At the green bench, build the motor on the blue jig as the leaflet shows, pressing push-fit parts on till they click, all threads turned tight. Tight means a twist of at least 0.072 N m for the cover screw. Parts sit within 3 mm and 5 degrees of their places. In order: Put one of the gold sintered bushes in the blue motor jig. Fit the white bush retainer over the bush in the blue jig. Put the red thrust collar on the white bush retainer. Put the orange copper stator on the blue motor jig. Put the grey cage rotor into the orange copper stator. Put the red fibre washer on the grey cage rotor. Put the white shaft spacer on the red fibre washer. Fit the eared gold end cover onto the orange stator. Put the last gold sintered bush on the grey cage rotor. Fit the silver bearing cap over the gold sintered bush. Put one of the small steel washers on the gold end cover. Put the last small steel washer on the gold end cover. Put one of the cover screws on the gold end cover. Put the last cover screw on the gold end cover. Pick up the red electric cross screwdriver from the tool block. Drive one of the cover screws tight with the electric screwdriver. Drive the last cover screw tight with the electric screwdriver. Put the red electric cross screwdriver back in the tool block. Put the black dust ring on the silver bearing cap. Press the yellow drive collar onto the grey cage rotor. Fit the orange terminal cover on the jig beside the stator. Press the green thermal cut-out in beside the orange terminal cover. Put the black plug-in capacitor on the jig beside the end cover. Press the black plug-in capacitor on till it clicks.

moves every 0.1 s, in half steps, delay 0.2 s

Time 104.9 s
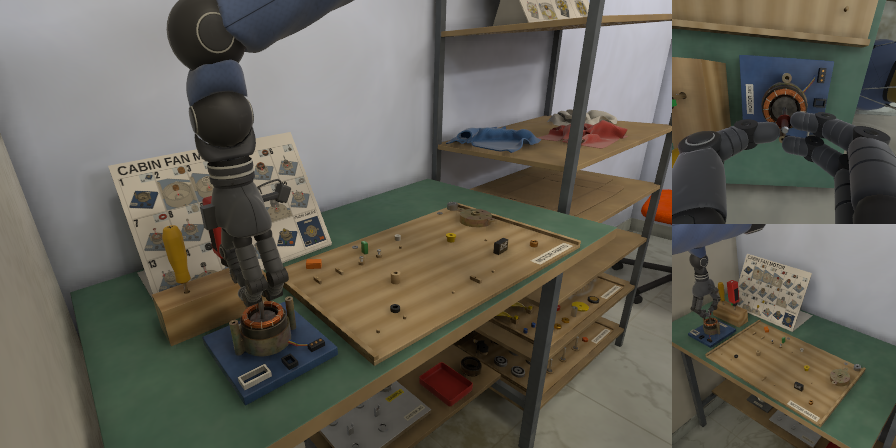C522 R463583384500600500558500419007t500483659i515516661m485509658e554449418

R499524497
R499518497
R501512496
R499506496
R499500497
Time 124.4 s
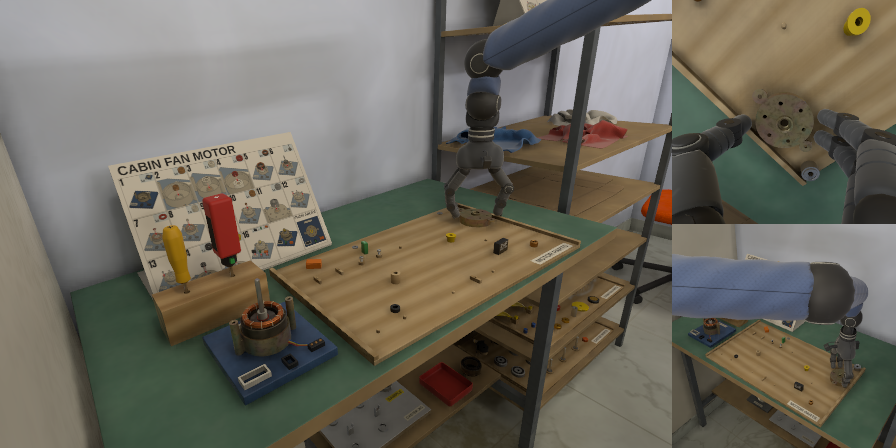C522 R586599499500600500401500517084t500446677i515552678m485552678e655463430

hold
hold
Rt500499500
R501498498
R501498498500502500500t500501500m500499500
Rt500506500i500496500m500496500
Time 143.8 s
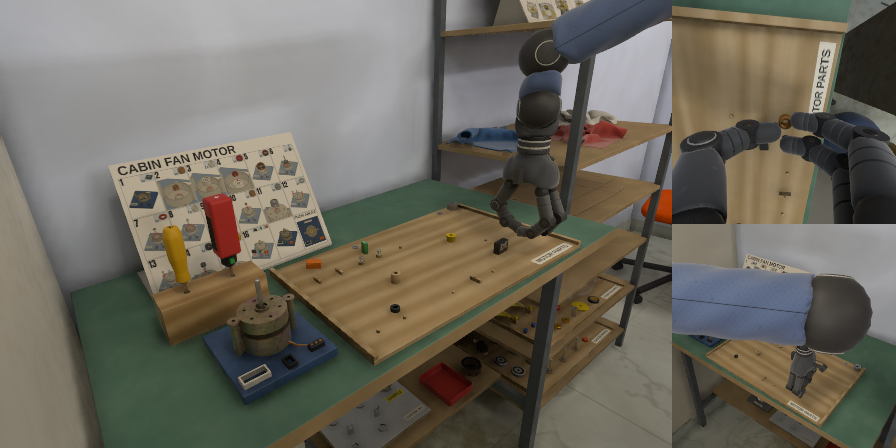C522 R592594451500600501558501419004t500485659i515516661m485506659e681454421

R399472444498500499500e418492532
R398472446e417496529
R399474444
R400474442
R401472445e409496522
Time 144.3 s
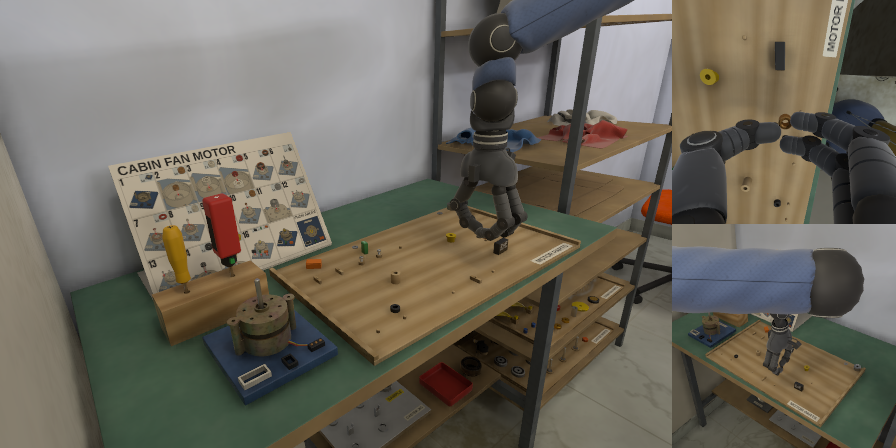C522 R564588437500600500558500419004t500485659i515516661m485506659e660453430

R399472444e405490521
R395472443
R397472443
R398472446
R399472444
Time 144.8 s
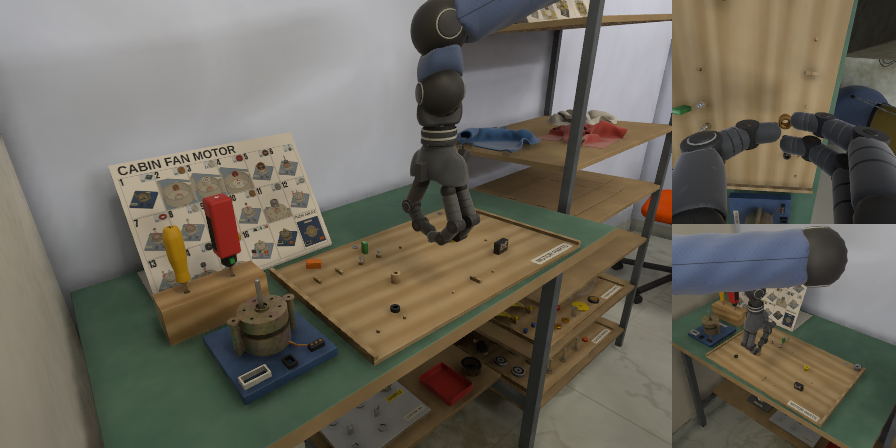C522 R537581422500600500558500419004t500485659i515516661m485506659e634451434

R399472444
R399474444
R397474443
R399474444
R399472444
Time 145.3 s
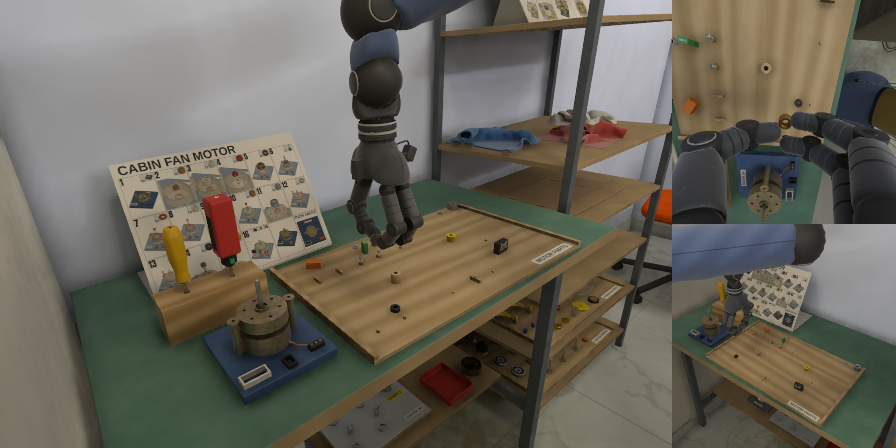C522 R510574408500600500558500419004t500485659i515516661m485506659e607451434

R399472444e386452475
R399472444e378434466
R398470446e388460463
R403474445e404492465
R410480450
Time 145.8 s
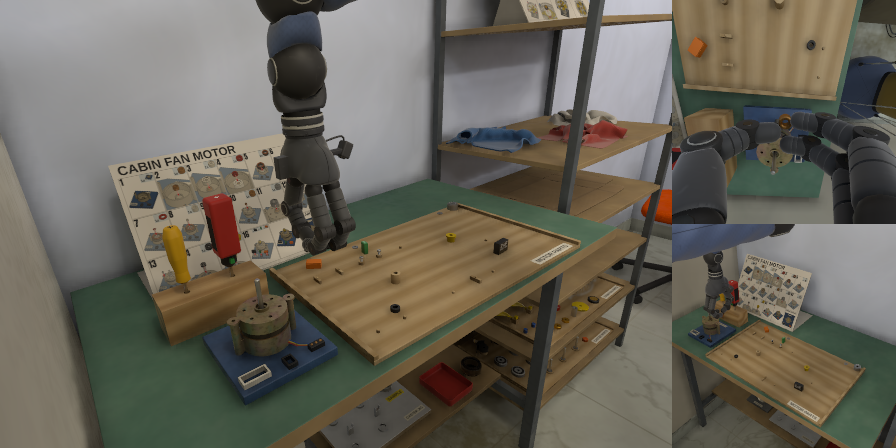C522 R482568394500600500558500419004t500485659i515516661m485506659e576441427

R422494457
R440508467
R463520478
R483526487
R496518494
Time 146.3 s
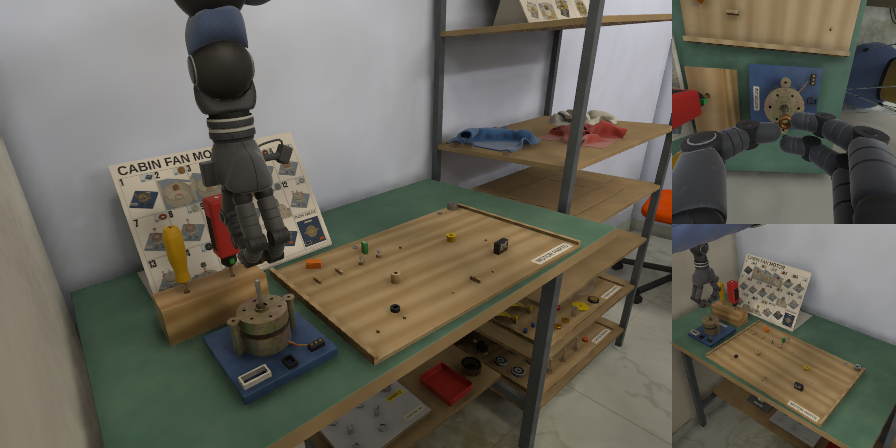C522 R464568384500600500558500419004t500485659i515516661m485506659e558444420

hold
hold
Rt500502500i500494497
hold
R501504496
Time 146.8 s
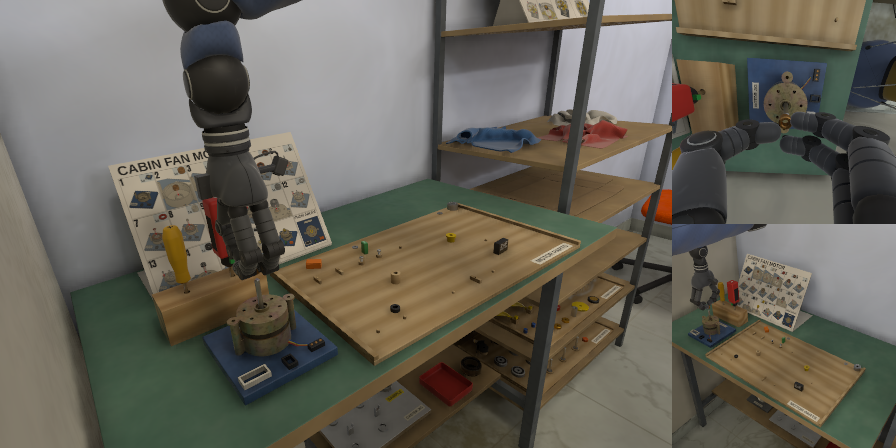C522 R463570384500600500558500419004t500485659i515516661m485506659e558445420

R503508497
R501510496
R499506496
R499506496
R501504498
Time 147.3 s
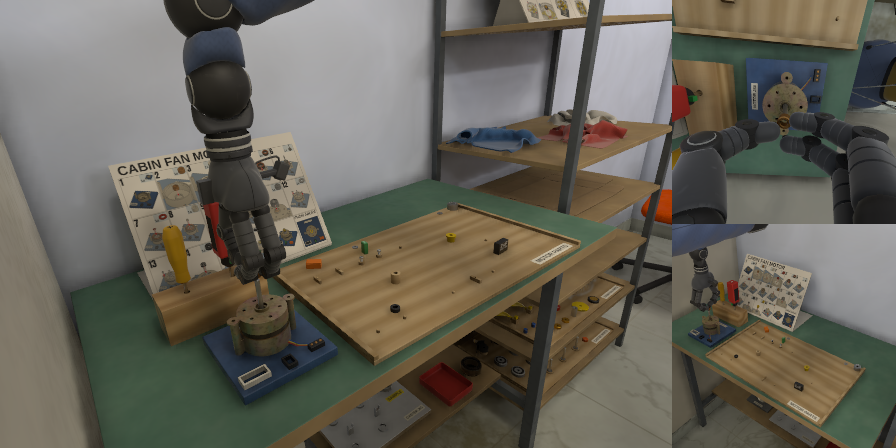C522 R463573384500600500558500419004t500484660i515515660m485506659e558447420

R501504498
R499502497t500504498i500496498
hold
hold
hold
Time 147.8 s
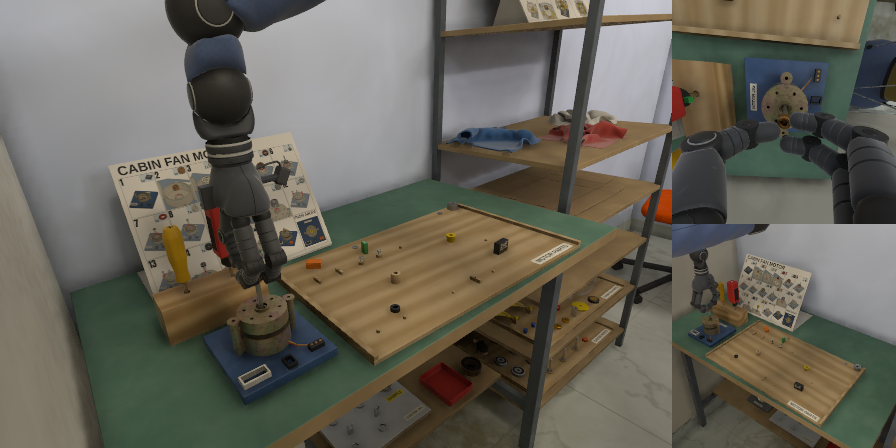C522 R463574384500600500558500419004t500484660i515515660m485506659e557448420

R501504498
R501510498
R499518497
R499522497
R501526496e489514494
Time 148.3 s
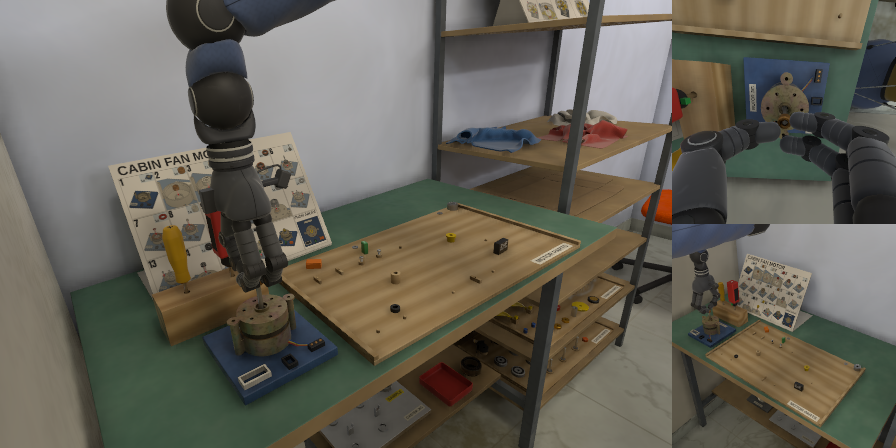C522 R463577384500600500558500419004t500484660i515516660m485506659e557449420

R501526496e492514497
R499522496
R501522496
R500512500
R501510498
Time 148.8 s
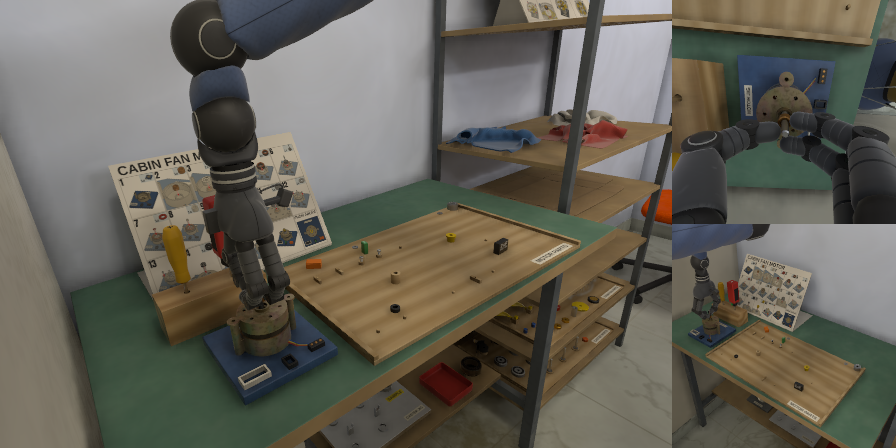C522 R463583384500600500558500419004t500484660i515516661m485506659e556453419

hold
hold
hold
R499498497
R499500497501498498500
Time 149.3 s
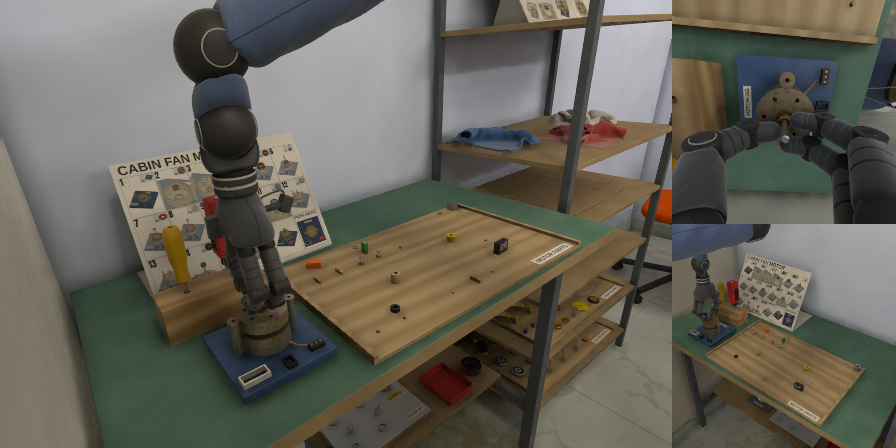C522 R464585384500600500558500419004t500484660i515516661m485506659e556454419

hold
R499500497
R501502498
hold
R501502498
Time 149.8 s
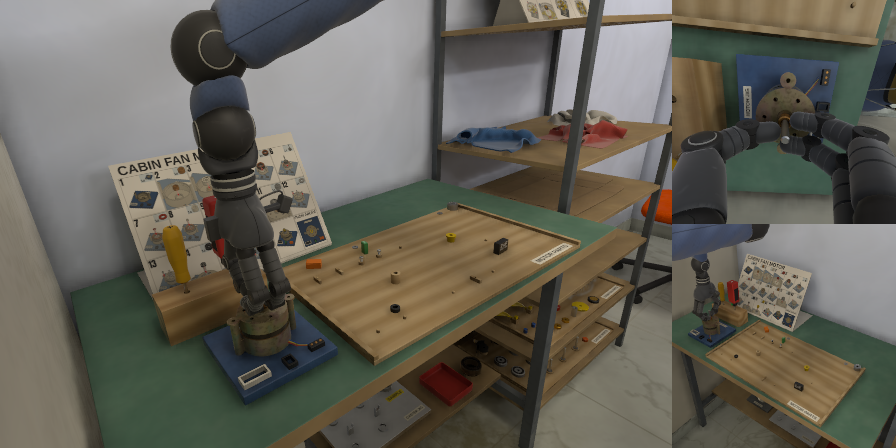C522 R464586384500600500559500419004t500485660i515516661m485506659e555454418

R499502497
hold
hold
hold
Rt500502499i500498499
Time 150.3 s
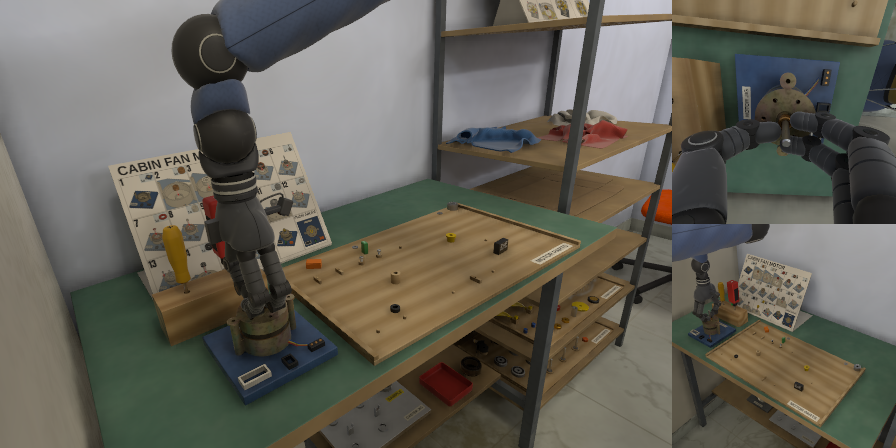C522 R464586384501600500559500419004t500485660i515516661m485506659e555455418

Rt500500499i500499500
Rt500498500i500502500m500502500
Rt500497500i500503500m500503500
Rt500496500i500504500m500504500
Rt500498500i500501500m500508501
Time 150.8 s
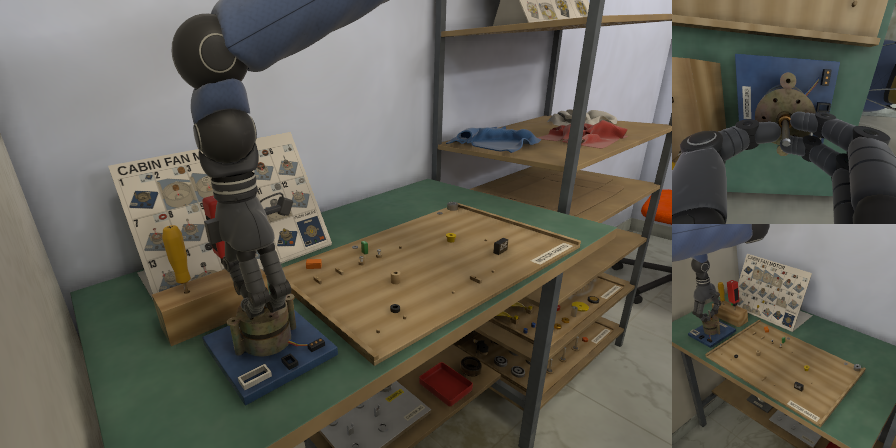C522 R463586384500600500559500419005t500484659i515517661m485507659e555455418

Rt500499499i500498499
Rt500500499m500506501
hold
hold
Rt500501500
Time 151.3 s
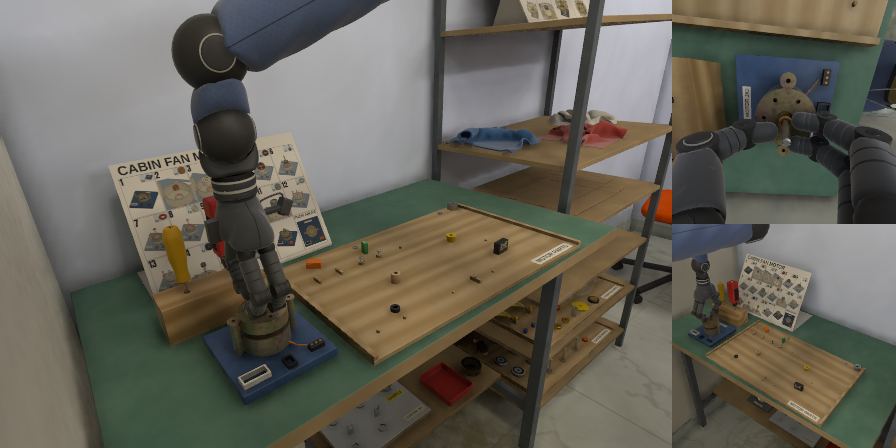C522 R463586384500600500559500419013t500481659i515517660m485516660e555455418

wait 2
R501480496
R501460496
R499438497
R501424498500502500500t500495500i500504500m500504500
R505406504500504500500t500492500i500507500m500508500
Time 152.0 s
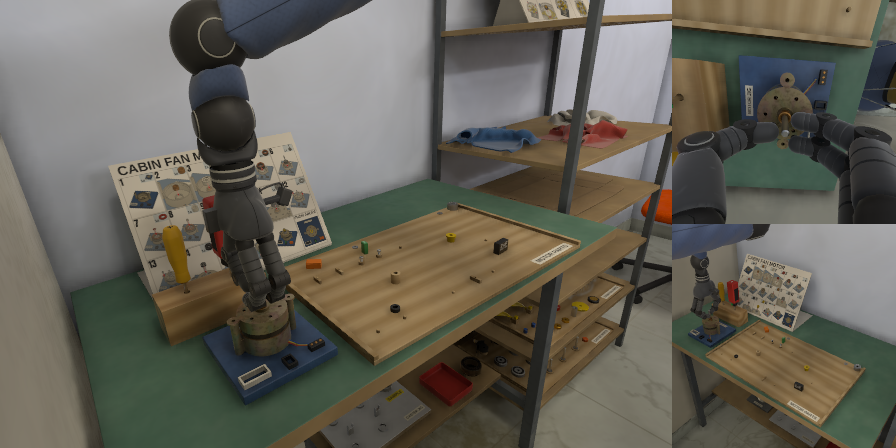C522 R464581384500600500559500419012t500482659i515517660m485516660e556452419

R513398516501506498500m500507500e524434509
R529402536501508498500
R545412557500512500500e566440524
R562436574498512499500e573428520
R571456586499514497500e576438519
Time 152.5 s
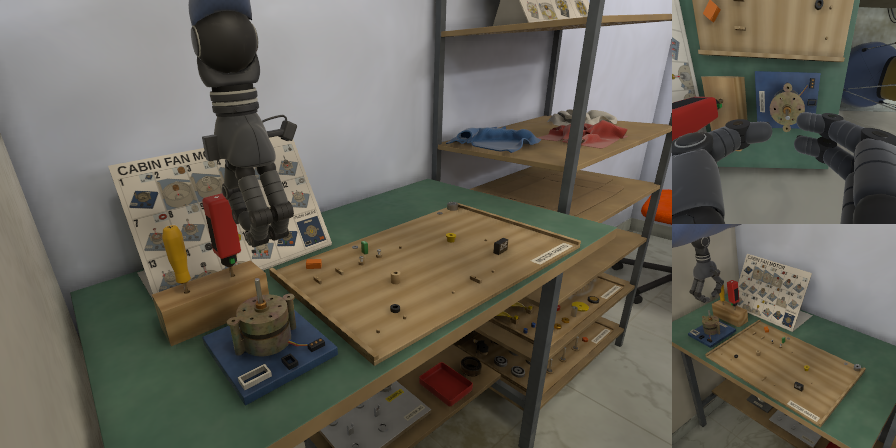C522 R470555391499600501553501415027t500475658i515524660m485524660e567434423

R572476588501514498500
R571490590500516500500
R575502591500516500500
R576506590501516498500e576510519
R574512589501518498500e573508516
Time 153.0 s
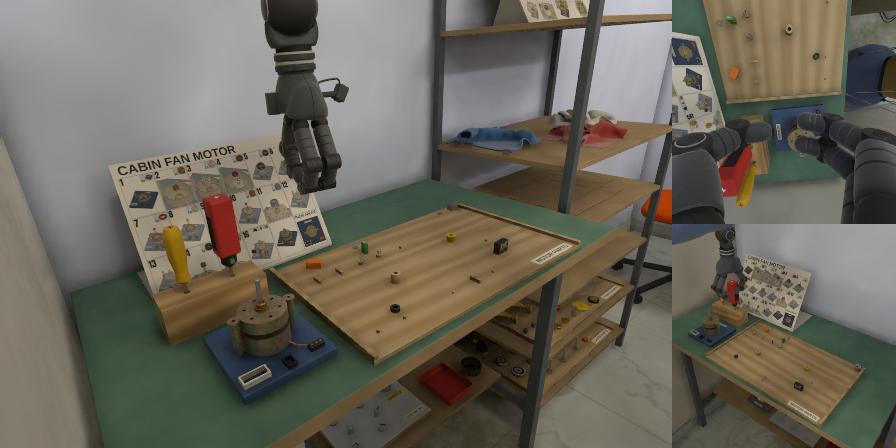C522 R490549416500600500541500409027t500474659i515524660m485524660e591426430

R572516588500518500500e572512514
R573520586502518501500
R572522588503518499500
R572524588501518498500
R572528588500518500500e557520506
